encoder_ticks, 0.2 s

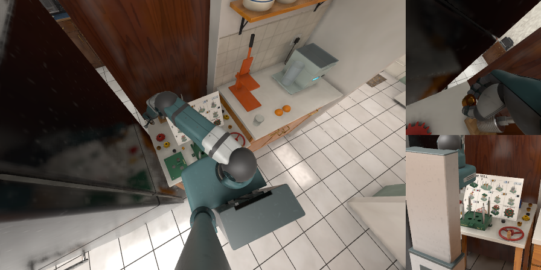R joints -28 79 67 -2 -4, 654 331 107, 1 -4 -100, 86 52 -1, 24, tips 15 27 124, 24 66 125, 6 66 125. Torso joints 936. Base. Camera -2 151 1006, 41 -15 -90, -35 -94 0
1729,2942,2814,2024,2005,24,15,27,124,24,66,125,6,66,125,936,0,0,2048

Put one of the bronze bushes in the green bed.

1742,2827,2955,2005,2008,10,16,41,120,23,59,123,6,58,122,936,0,0,2048
